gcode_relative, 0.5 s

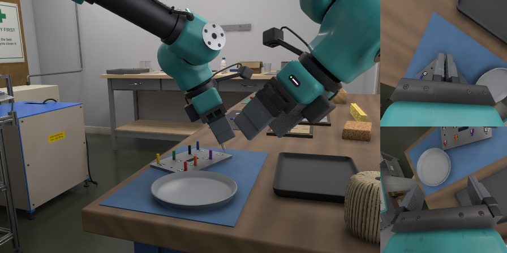R 703 -133 113, -13 67 -73, 98 -1 -18, 94. L 824 13 52, 27 -36 -89, -79 -62 1, 4. Camera 249 -349 224, 77 60 -22, 62 -79 -2

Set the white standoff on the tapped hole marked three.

T2 G91 G1 X0.4 Y-0.3 Z-0.6 A-0.1 B-1.3 C26.6 S0.0
